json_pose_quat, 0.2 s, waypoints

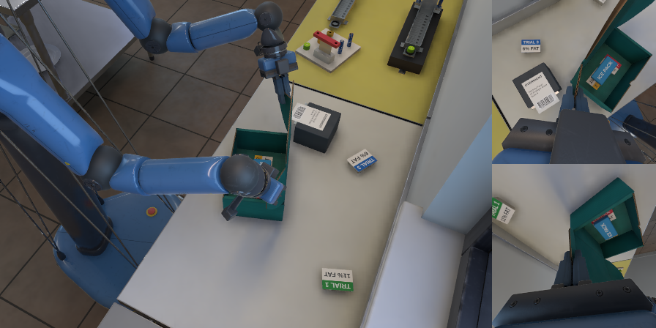R 609 -174 1043, 30 43 -85, -86 51 -5, 7. L 610 136 1043, 28 -44 -85, -87 -49 -4, 7. Base. Camera 613 -728 1900, -8 59 -81, 99 13 0
{"right": {"position": [0.609, -0.174, 1.043], "rotation": [0.247, -0.483, 0.832, 0.114], "gripper": 0.007}, "left": {"position": [0.610, 0.136, 1.043], "rotation": [0.121, 0.827, -0.492, 0.244], "gripper": 0.007}, "base": [0.000, 0.000, 0.000]}

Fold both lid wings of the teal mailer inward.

{"right": {"position": [0.586, -0.157, 1.038], "rotation": [0.304, -0.295, 0.904, 0.060], "gripper": 0.000}, "left": {"position": [0.587, 0.123, 1.038], "rotation": [0.066, 0.901, -0.304, 0.301], "gripper": 0.000}, "base": [0.000, 0.000, 0.001]}
